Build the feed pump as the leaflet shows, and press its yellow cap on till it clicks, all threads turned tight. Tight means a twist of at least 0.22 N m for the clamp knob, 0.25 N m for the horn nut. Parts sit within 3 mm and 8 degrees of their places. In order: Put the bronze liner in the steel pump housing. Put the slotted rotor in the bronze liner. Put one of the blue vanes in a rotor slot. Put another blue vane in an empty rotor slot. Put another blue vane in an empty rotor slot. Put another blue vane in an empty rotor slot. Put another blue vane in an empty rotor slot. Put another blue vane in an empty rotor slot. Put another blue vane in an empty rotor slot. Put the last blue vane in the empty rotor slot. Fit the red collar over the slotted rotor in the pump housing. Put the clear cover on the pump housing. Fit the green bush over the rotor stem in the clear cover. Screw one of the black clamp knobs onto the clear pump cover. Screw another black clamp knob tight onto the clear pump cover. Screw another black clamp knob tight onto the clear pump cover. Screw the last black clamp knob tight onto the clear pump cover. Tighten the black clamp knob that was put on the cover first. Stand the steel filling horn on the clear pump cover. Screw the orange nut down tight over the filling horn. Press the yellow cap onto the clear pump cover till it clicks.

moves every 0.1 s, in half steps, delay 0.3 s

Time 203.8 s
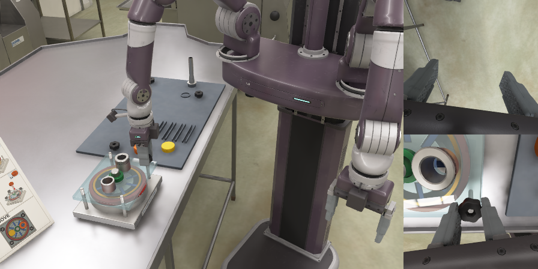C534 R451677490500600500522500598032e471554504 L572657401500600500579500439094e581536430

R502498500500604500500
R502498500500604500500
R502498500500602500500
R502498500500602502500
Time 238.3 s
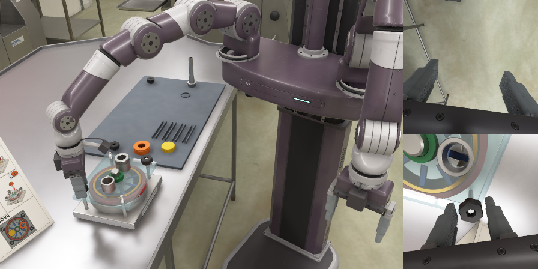C534 R411677460500600500529500404044e459583494 L572657401500600500579500439094e581536430

R502498502500398502500
R502496502500398500500
R502498502500396500500
R502498502500396500500
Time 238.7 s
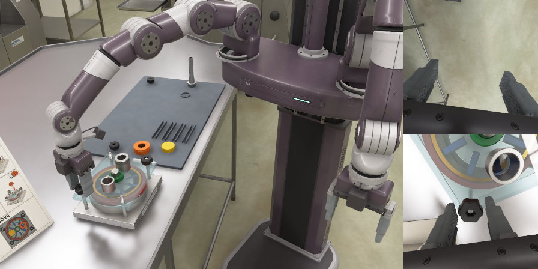C534 R411677460500600500589500454044e459583494 L572657401500600500579500439094e581536430

R502498502500398500500
R502498502500396500500
R502498500500396502500
R502498500500396502500
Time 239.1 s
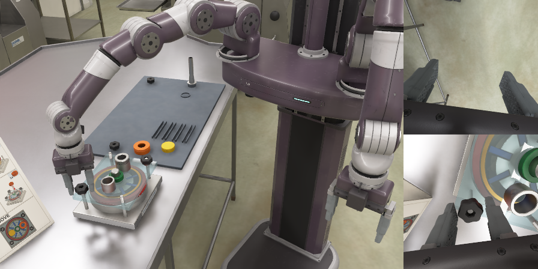C534 R411677460501600500596500530044e459583494 L572657401500600500579500439094e581536430

R502498502500396500500
R502498502500396500500
R502498502500412500500
R502498502500454500500
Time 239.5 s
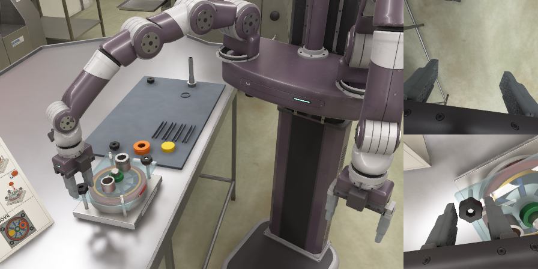C534 R411677460500600500547500588044e459583494 L572657401500600500579500439094e581536430

R502498500500486500500
hold
R502498502
R502498502500502502460
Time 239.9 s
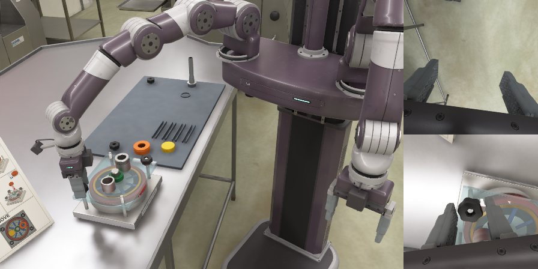C534 R411677460501600500489500599044e459584494 L572657401500600500579500439094e581536430

R502498502500500502460
R502498502500500500490
R502498502500500500490
R502498502500516500490
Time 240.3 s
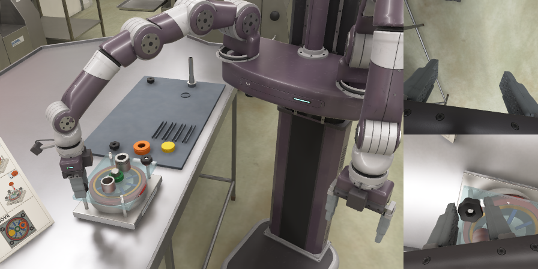C534 R411677460500600500488500599035e459583494 L572657401500600500579500439094e581536430

R502498502500556500500
R502498502498590500500
R502498502498602500500
R502498502500604500500
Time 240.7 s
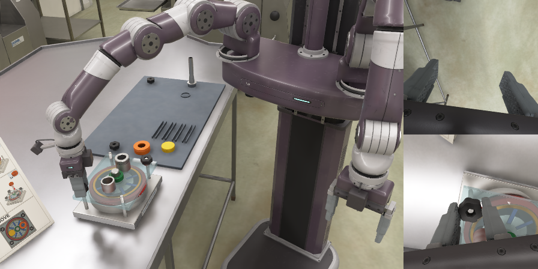C534 R411677460500600501493499600035e459584494 L572657401500600500579500439094e581536430

R502498502500604500500
R502498502500604500500
R502498502500604500500
R502496502500604500500
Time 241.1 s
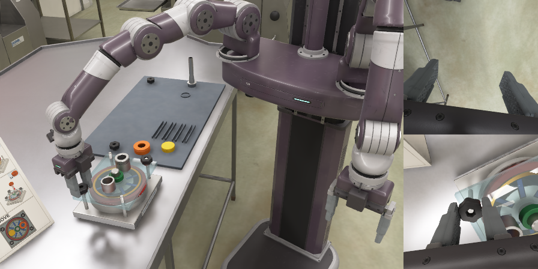C534 R411677460500600500561499579035e459584494 L572657401500600500579500439094e581536430

R502496502500604500500
R502496502500604502500
R502496502500604502500
R502496502500604500500
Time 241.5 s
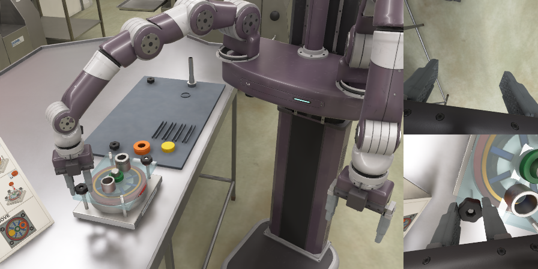C534 R411677459501600500599499513035e459584494 L572657401500600500579500439094e581536430

R502496502500604500500
R502496502500602502500
R502496502500602500500
R502496502500604500500
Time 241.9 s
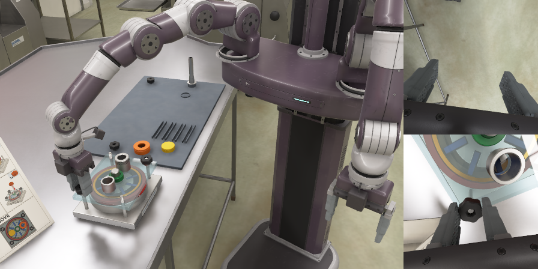C534 R410677460501600500579500439035e459584494 L572657401500600500579500439094e581536430

R502496502500604500500
R502496502500604500500
R502496502500604500500
R502496502500604500500
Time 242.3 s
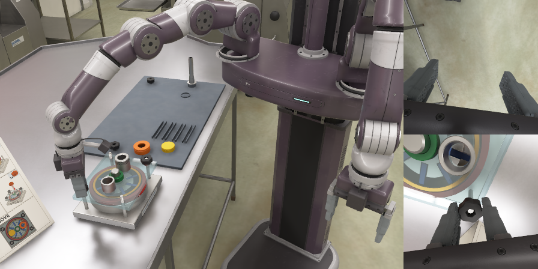C534 R410677460500600500513500401035e459584494 L572657401500600500579500439094e581536430

R502496502500604500500
R502496502500604500500
R502496502500604500500
R502496502500604500500
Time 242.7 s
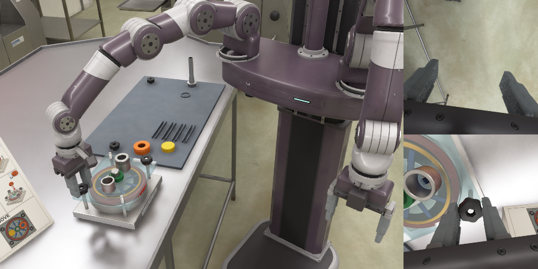C534 R410677460500600500439500421035e459584494 L572657401500600500579500439094e581536430

R502496502500602500500
R502496502500602500500
R502496502500604500500
R502496502500588500500
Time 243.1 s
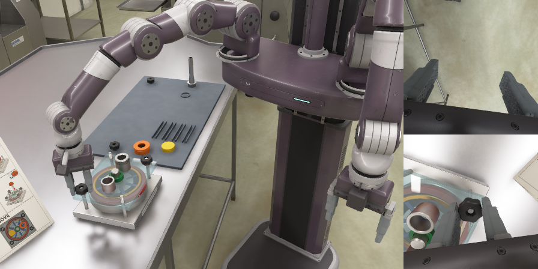C534 R410677460500600500401500487035e459584494 L572657401500600500579500439094e581536430

R502496502500548500500
hold
hold
R502496502500500500510
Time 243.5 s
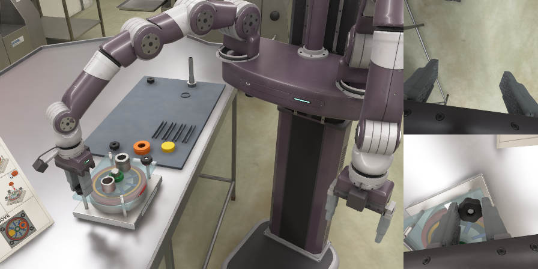C534 R411678460500600500418500557035e459584494 L572657401500600500579500439094e581536430

R502496502500500500509
R502498502500498500500
R502500502500464500500
R502498502500422500500
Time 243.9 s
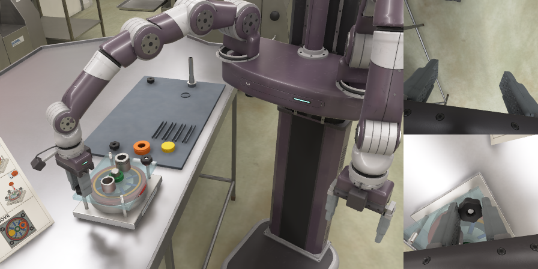C534 R410677460500600500422500562044e459584494 L572657401500600500579500439094e581536430

R502498500500402500500
R502498500500398500500
R504498502500396500500
R502498502500396500500
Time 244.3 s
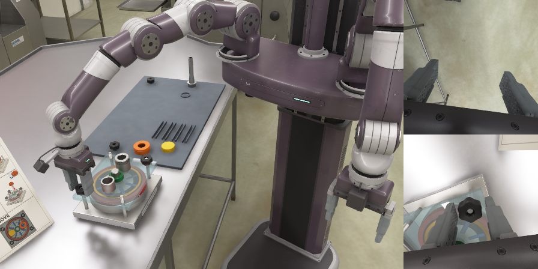C534 R410677460500600500407500537044e459584494 L572657401500600500579500439094e581536430

R502498502500398500500
R502498502500396500500
R502498502500396500500
R502498502500396500500
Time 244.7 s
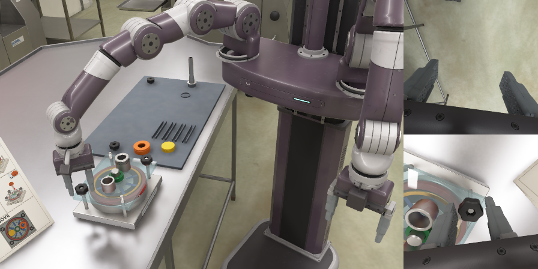C534 R410677460500600500408500461044e459584494 L572657401500600500579500439094e581536430

R502498502500398500500
R502498502500398500500
R502498500500396500500
R502498500500396500500
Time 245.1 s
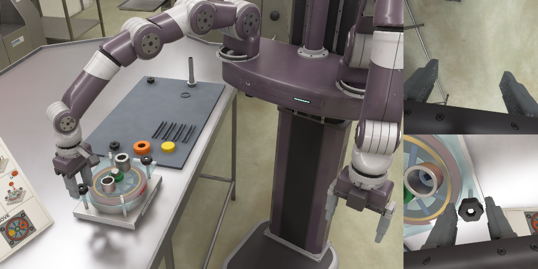C534 R410677460500600500463500407044e459584494 L572657401500600500579500439094e581536430

R502498502500396500500
R502498502500396500500
R504496502500396500500
R502496502500396500500
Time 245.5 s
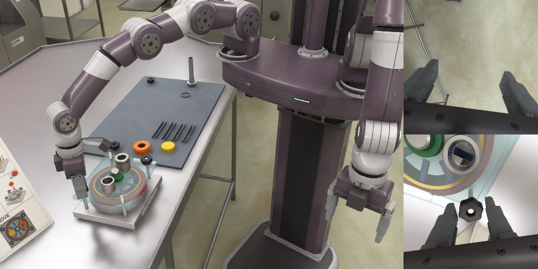C534 R410677460500600500539500408044e459584494 L572657401500600500579500439094e581536430

R502498502500396502500
R502498502500398502500
R502498500502396500500
R502498500500396500500
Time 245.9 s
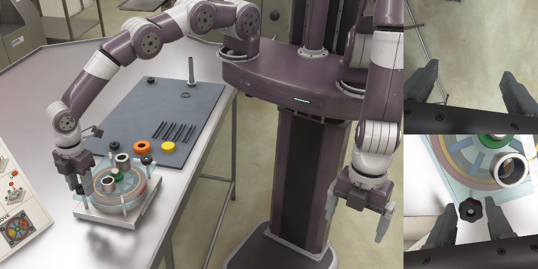C534 R410677460501600500593499463044e458584494 L572657401500600500579500439094e581536430

R502498502500396500500
R502498502500396502500
R502498502500396500500
R502498502500398500500
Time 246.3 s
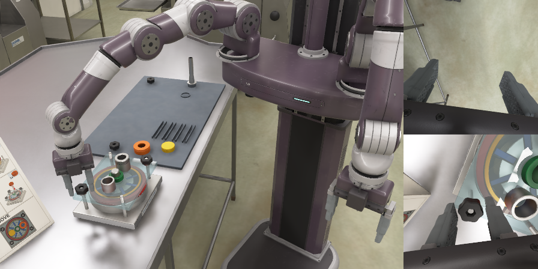C534 R411677460501600500592499539044e459584494 L572657401500600500579500439094e581536430

R502498502500398500500
R502498500500398500500
R502498500500432500500
R502498502500474500500
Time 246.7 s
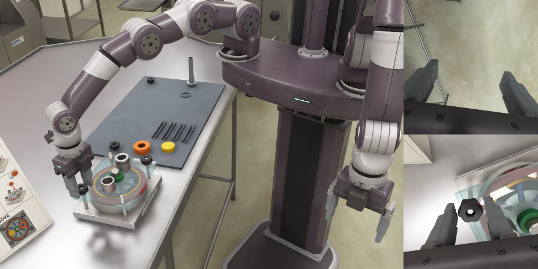C534 R410677460501600500538499593044e458584494 L572657401500600500579500439094e581536430

hold
R502498502498500502500
hold
R502498502500500500500
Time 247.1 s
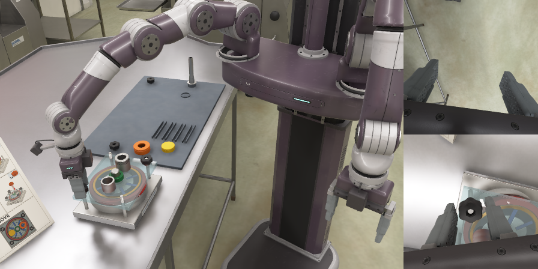C534 R411677460501600501488499599044e459584494 L572657401500600500579500439094e581536430

hold
hold
R502498500500500500460
R502496500500500500460
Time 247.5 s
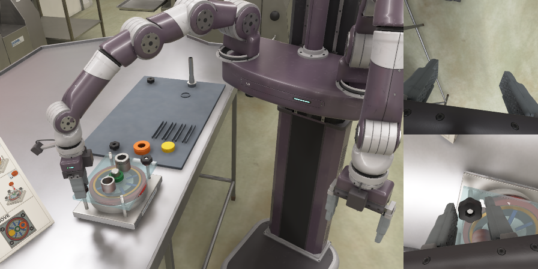C534 R411677460500600500488500599044e459584494 L572657401500600500579500439094e581536430

R502496502500500500465
hold
R502496502500504500500
R502496502500536500500
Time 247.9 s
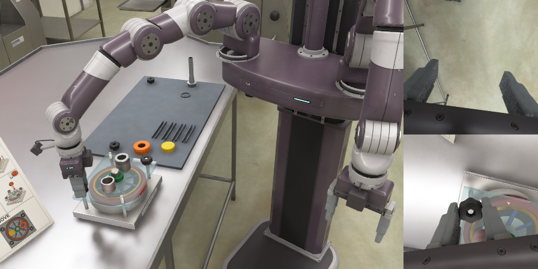C534 R410677460500600500488500599035e459584494 L572657401500600500579500439094e581536430

R502498502500576500500
R502498502500598500500
R502496502500604500500
R502496502500602500500
R502496502500604500500
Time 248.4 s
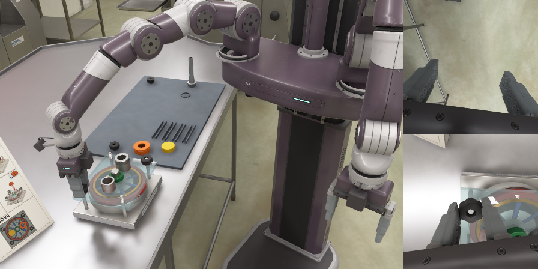C534 R410678460500600500516500599034e459584494 L572657401500600500579500439094e581536430

R502496500500604500500
R502496500500604500500
R502496500500604500500
R502496500500604500500
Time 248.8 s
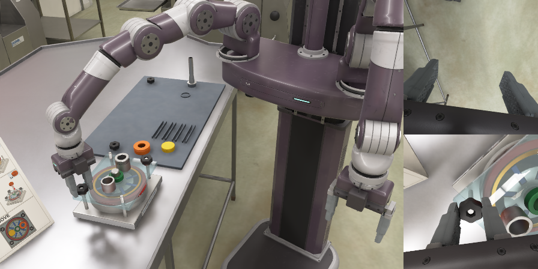C534 R410678460500600500581500558034e459584494 L572657401500600500579500439094e581536430

R502496500500604500500
R502496500500604500500
R502496500500602500500
R502496500500604500500
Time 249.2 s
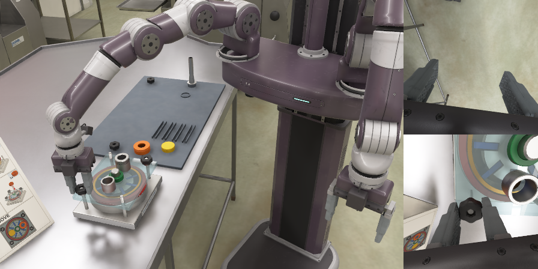C534 R411678460500600500599500483034e459584494 L572657402500600500579500439094e581536430

R502496500500604500500
R502496500500604500500
R502496500500604500500
R502496500500602500500
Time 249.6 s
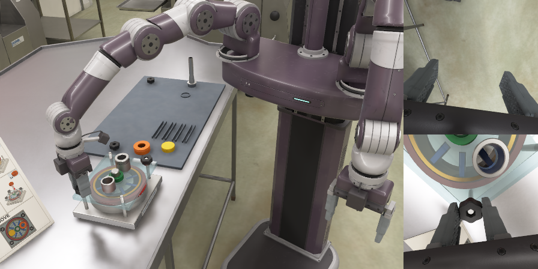C534 R411678460500600500558500419034e459584494 L572657402500600500579500439094e581536430

R502496500500604500500
R502496502500604500500
R502496502500604500500
R502496502500602500500
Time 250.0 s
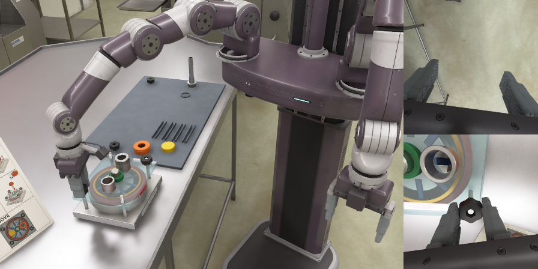C534 R411678460500600500484500401034e459584494 L572657402500600500579500439094e581536430

R502496500500604500500
R502496500500604500500
R502496502500604500500
R502496502500604500500
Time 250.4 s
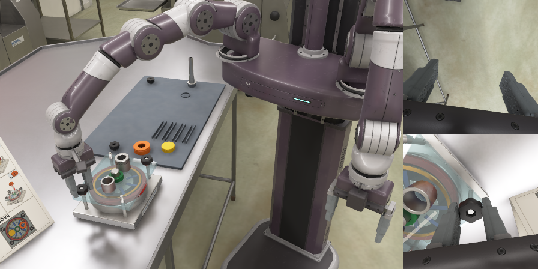C534 R411678460501600500419501441034e459584494 L572657401500600500579500439094e581536430

R502496502500602500500
R502496502500600500500
R502496502500570500500
hold
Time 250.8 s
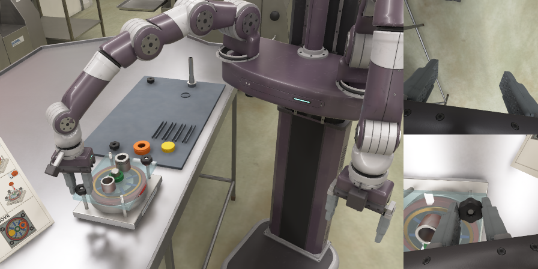C534 R411678460501600500401500517034e459584494 L572657401500600500579500439094e581536430

R502496500500504500500
hold
R502496502500500500510
R502496502500500500509
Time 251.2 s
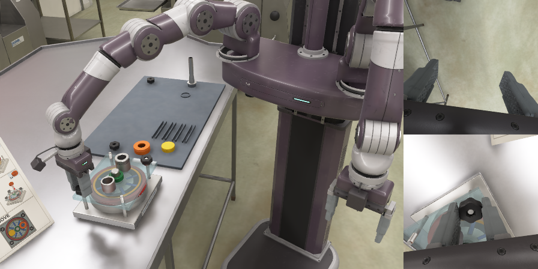C534 R410678460500600500421500562035e459584494 L572657401500600500579500439094e581536430

hold
hold
R504500502500498500500
R502500502500464500500
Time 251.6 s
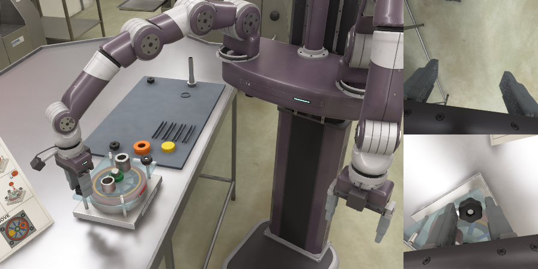C534 R410677460500600500421500562044e459584494 L572657401500600500579500439094e581536430

R502498500500422500500
R502498500500402500500
R502498502500398500500
R502498502500396500500
R502496502500396500500
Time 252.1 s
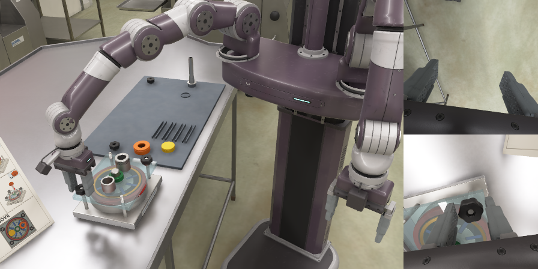C534 R411678459501600500404500528044e459584494 L572657401500600500579500439094e581536430

R502496502500396500500
R502498502500398500500
R502498502500396500500
R502498502500396500500
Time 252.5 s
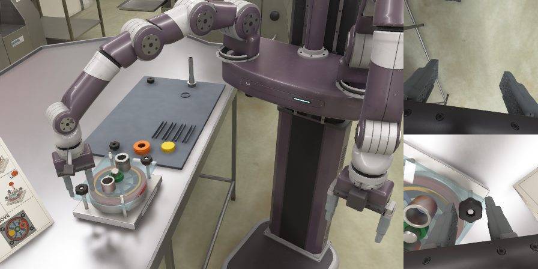C534 R410678459500600501412501452044e459584494 L572657401500600500579500439094e581536430

R502498502500398500500
R502498502500396500500
R502498500500396500500
R504498501500396500500
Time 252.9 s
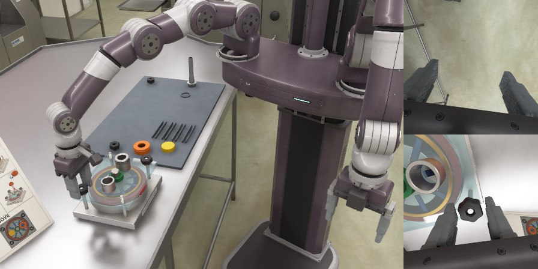C534 R410678460500600500471500404044e459584494 L572657401500600500579500439094e581536430

R504498502500396500500
R502498502500396500500
R502498502500398500500
R502498502500398500500
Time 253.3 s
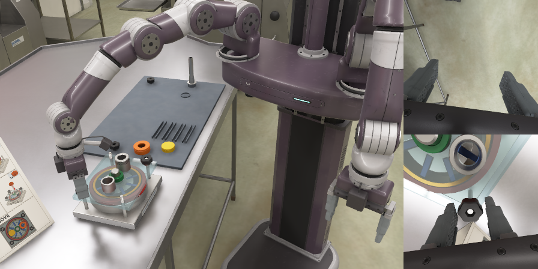C534 R411678459500600500548500412044e459584494 L572657401500600500579500439094e581536430

R502498502500396500500
R502498500500398500500
R502498500500398502500
R502498502500396502500
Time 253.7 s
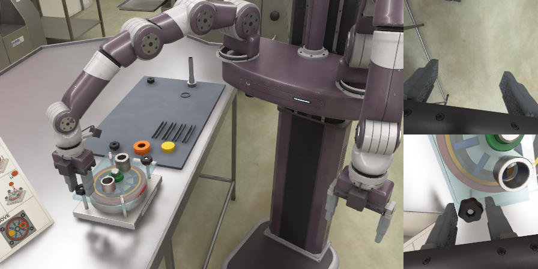C534 R411678460501600500596499472044e459584494 L572657401500600500579500439094e581536430

R502496502500396500500
R502498502500400500500
R502498502500432500500
hold
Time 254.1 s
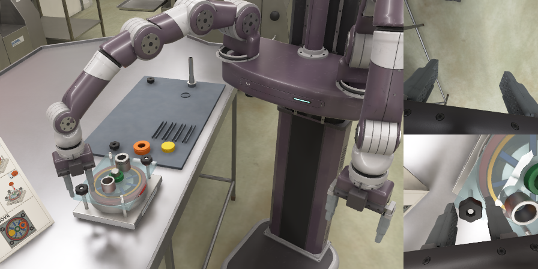C534 R411678460500600500588500548044e459584494 L572657401500600500579500439094e581536430

R502498500500496502500
hold
R502498502500500500500
hold
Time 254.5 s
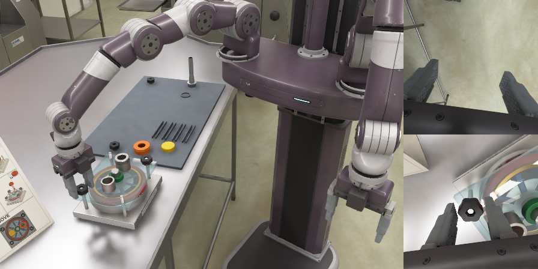C534 R411678460501600500562499578044e458584494 L572657401500600500579500439094e581536430

R502498502500500500460
R502498502500500500460
R502498502500500500465
hold
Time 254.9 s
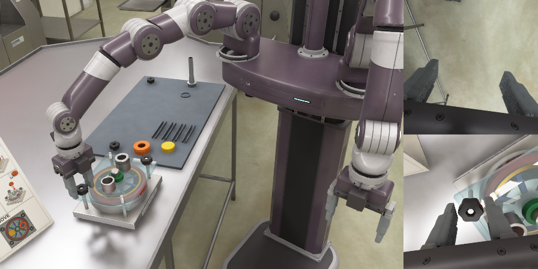C534 R411678460500600500562500579044e459584494 L572657401500600500579500439094e581536430

R502498502500504500500
R502498502500538500500
R502498502500580500500
R502498502500602500500
R502498502500608500500
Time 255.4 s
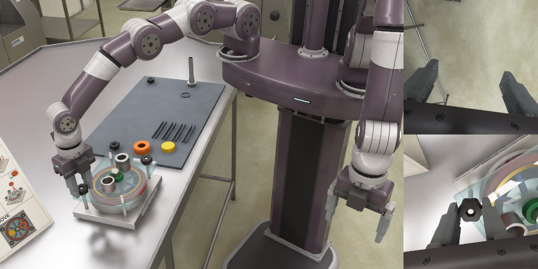C534 R411678460500600500566500575034e459584494 L572657401500600500579500439094e581536430

R502498502500606500500
R502498502500606500500
R502498502500608500500
R502498502500610500500
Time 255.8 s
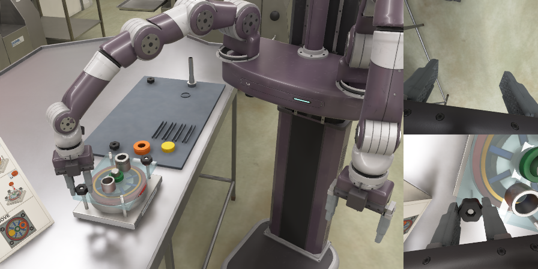C534 R411678460500600500600500509034e459584494 L572657401500600500579500439094e581536430

R502498502500608500500
R502498502500608500500
R502498502500608500500
R502498502500608500500
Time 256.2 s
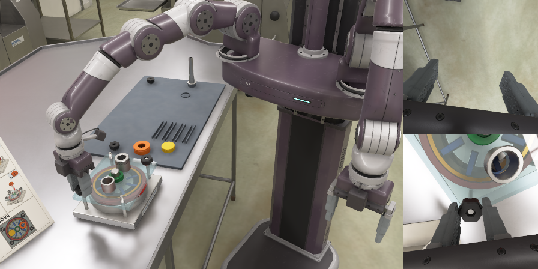C534 R410678460500600500575500434034e459584494 L572657401500600500579500439094e581536430

R502498502500608500500
R502498502500606500500
R502498502500586500500
R502498502500560500500
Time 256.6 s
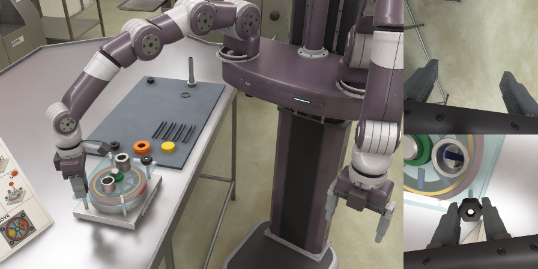C534 R410678460500600500504500400034e459584494 L572657401500600500579500439094e581536430

R502498502500546500500
R502498502500542500500
R502498502500542500500
R502496502500542500500
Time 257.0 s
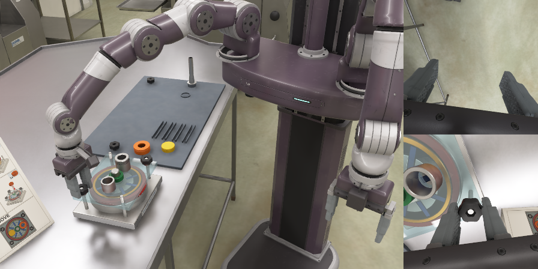C534 R410678460500600500448501415034e459584494 L572657401500600500579500439094e581536430

R502498502500542500500
R502498502500542500500
R502498502500542500500
R502498502500540500500
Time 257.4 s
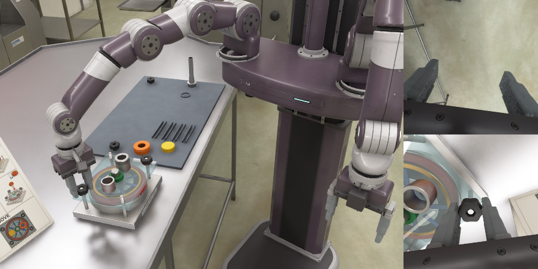C534 R410678460500600500424501435034e459584494 L572657401500600500579500439094e581536430

R502498502500532502500
R502498502500522502500
R502498502500494500500
hold
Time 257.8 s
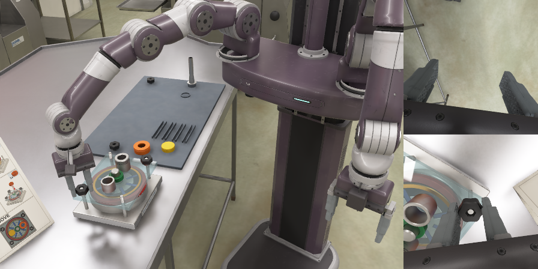C534 R410678460501600501408501460035e459585494 L572657401500600500579500439094e581536430

hold
hold
hold
R502498500500510500500
